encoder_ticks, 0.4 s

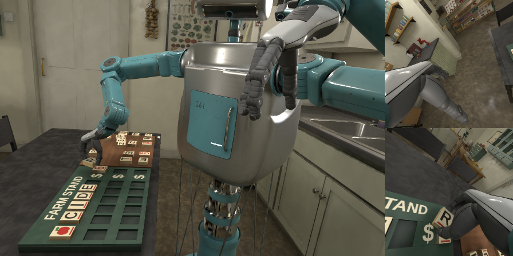R joints 80 63 -113 125 35 -94 143, 370 -366 834, 0 -1 -100, 39 -92 1, 46, tips 15 15 124, 21 76 125, 4 76 125. L joints 67 73 -17 131 83 -106 46, 387 339 1183, 0 0 -100, -100 0 0, 96, tips 15 12 123, 21 -106 124, 4 -106 125. Torso joints 319. Base. Camera 709 509 1234, -68 -69 -27, -73 68 9
2958,2766,757,3471,2450,982,3670,46,15,15,124,21,76,125,4,76,125,2816,2876,1853,3533,2989,843,2567,96,15,12,123,21,-106,124,4,-106,125,319,0,0,2048

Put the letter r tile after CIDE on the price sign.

2971,2693,703,3481,2324,1083,3511,31,15,26,123,21,70,124,4,73,124,2815,2876,1853,3534,2989,844,2567,96,15,12,123,21,-106,124,4,-106,125,319,0,0,2048
